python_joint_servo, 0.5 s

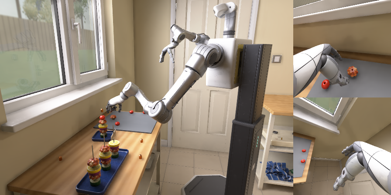R joints 91 50 -58 111 -111 96 -103, 560 -59 429, 0 0 -100, 100 0 0, 104, tips 9 -10 133, 25 112 135, 7 113 135, -11 113 131. L joints 17 34 -20 97 0 -78 98, 677 411 91, 37 -18 -91, -45 -89 0, 43, tips 12 -10 134, 16 -92 136, 7 -47 80, -11 -43 71. Torso joints 787. Base. Camera -397 1192 536, 67 -70 -26, -73 -69 -1
right.servo_j([1.588, 0.878, -1.014, 1.942, -1.934, 1.674, -1.803])
right.gripper.move(0.104)
right.move_thumb(0.009, -0.010, 0.133)
right.move_index(0.025, 0.112, 0.135)
right.move_middle(0.007, 0.113, 0.135)
right.move_ring(-0.011, 0.113, 0.131)
left.servo_j([0.301, 0.587, -0.343, 1.699, 0.001, -1.368, 1.712])
left.gripper.move(0.043)
left.move_thumb(0.012, -0.010, 0.134)
left.move_index(0.016, -0.092, 0.136)
left.move_middle(0.007, -0.047, 0.080)
left.move_ring(-0.011, -0.043, 0.071)
torso.move(0.787)
base.move(0.000, 0.000, 0.000)

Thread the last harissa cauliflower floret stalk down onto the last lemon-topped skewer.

left.servo_j([0.324, 0.571, -0.352, 1.648, 0.004, -1.332, 1.706])
left.move_index(0.016, -0.091, 0.136)
